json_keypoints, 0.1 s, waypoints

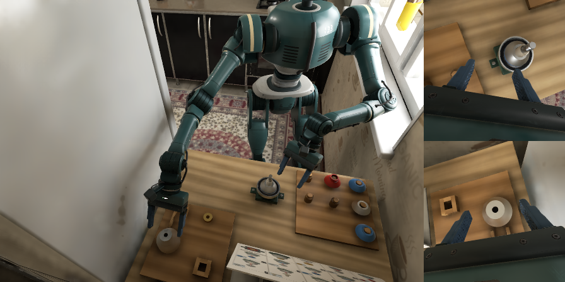R 660 -558 100, 58 -22 -79, -35 -94 0, 88. L 518 -131 97, 34 -38 -86, -76 -64 -2, 70. Base. Camera 987 -394 820, -68 0 -73, 6 100 -6
{"right": {"points": [590.3, -531.2, 194.4, 678.7, -507.0, 100.0, 640.6, -608.2, 100.3]}, "left": {"points": [476.8, -84.6, 200.2, 483.8, -159.6, 96.6, 552.5, -101.6, 98.3]}, "base": [0.0, 0.0, 0.000]}

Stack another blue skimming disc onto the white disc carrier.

{"right": {"points": [590.3, -531.1, 194.5, 678.8, -506.9, 100.0, 640.6, -608.1, 100.3]}, "left": {"points": [475.4, -36.9, 197.5, 489.0, -109.9, 93.0, 550.7, -44.5, 94.1]}, "base": [0.0, -0.1, 0.000]}
